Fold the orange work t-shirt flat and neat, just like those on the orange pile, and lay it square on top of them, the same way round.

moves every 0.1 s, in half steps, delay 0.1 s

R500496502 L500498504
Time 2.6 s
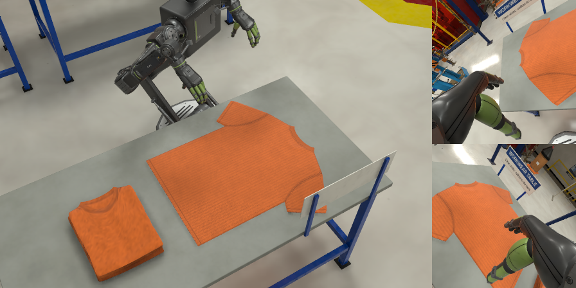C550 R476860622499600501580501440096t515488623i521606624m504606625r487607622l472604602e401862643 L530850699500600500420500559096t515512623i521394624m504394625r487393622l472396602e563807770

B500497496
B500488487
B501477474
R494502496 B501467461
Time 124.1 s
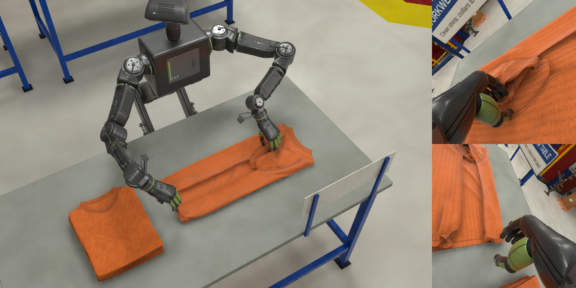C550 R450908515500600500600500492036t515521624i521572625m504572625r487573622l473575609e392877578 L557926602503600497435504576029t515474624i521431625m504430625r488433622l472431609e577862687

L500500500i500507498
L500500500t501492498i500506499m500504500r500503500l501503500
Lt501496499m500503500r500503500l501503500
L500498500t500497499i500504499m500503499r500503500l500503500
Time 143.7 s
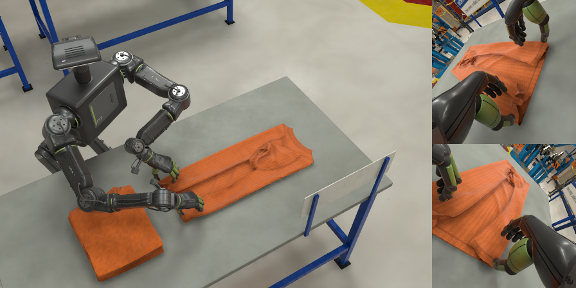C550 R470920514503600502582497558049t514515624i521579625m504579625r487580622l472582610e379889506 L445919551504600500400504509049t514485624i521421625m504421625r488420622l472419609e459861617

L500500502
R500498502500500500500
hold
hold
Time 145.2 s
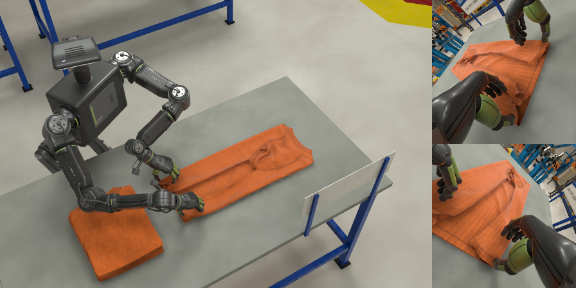C550 R471922514503600502581496558049t514515624i521579625m504579625r487580622l472582610e379889507 L446921551503600500400503508049t514485624i521421625m504421625r488420622l472419609e459862617

R500514500 L502516506
R500516500 L502516506
R500516500 L502516504
R500516502 L500514502
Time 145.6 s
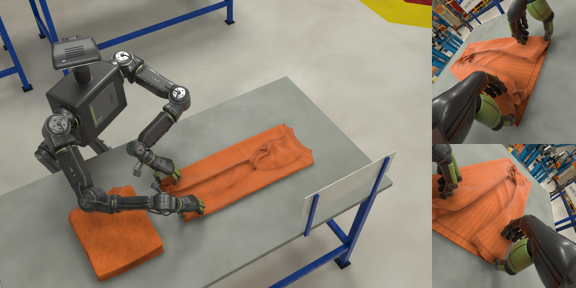C550 R471925513503600502581496558049t514515624i521579625m504579625r487580622l472582610e379890507 L446925552503600500400503508049t514485624i521421625m504421625r488420622l472419609e459864617

R500512502 L500510502
R500506502 L500506504
L498502504
Rt501500500m500501500
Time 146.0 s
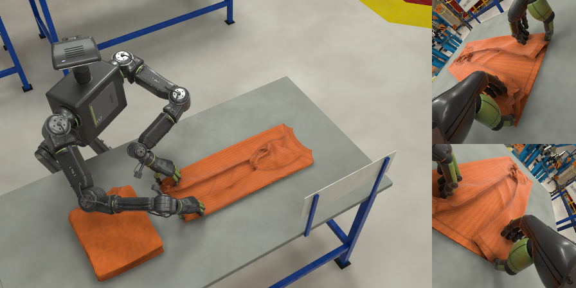C550 R471928513503600502581496558049t514515624i521579625m504579625r487580622l472582610e379891508 L447927552503600500400503508049t515485624i521421625m504421625r488420622l472419609e459865618

R498500502 Li500499500
Ri500501500 L500500502
Rt501500501
R498500502 Lt500501500i499500500
R498502502 L498504502
R498504504t500499500m501501501
hold
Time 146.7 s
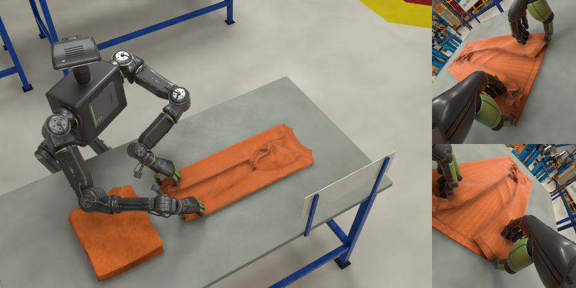C550 R471928513503600502581496558049t515515625i521579625m504579625r487580622l472582610e379892508 L447927552503600500400503508049t515485624i520421625m504421625r488420622l472419609e459866617

Lt501501500
Rt501499500
Rt501500500i499499500m500499500r501498500 Lt500500501i501501500m500501500r500501500l500501500
R500502502t501505500i500497500m500498500r500494500l500494500 Lt500495500i500503500r500506500l500505500
R500502504t501512498i500494499m500496499 L502502502t501487498i500507499m500504499
R502502504t501520496i500490498m500494498r500496500l500495500 L504502502t502478496i500511499m500506499r500505500l500504500
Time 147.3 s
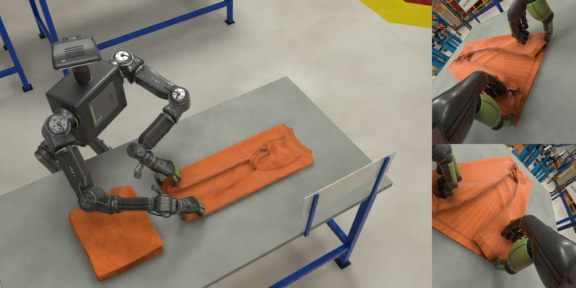C550 R471928513503600502581496558048t515515624i521578625m504579626r488577622l472580610e379892508 L446927552503600500400503508048t515485625i521421625m504421625r488422622l472421609e459865617

R502502504t501521495i500489498m500493498r500496500l500496500e502494498 Lt502479496i500511499m500507499r500504500l500504500
R502500504t501515497i500491499m500493499r500496500l500496500 L504500502t501485496i500510498m500507499r500505500l500505500
R500498504i500493500m500494500r500495500l500495500 L502498502t500494499i500507499m500506500r500507500l500507500
R500498504t500505499i500494499m500494500r500495500l500495500 L502498502t499501501i500503500m500505500r500506500l501506500
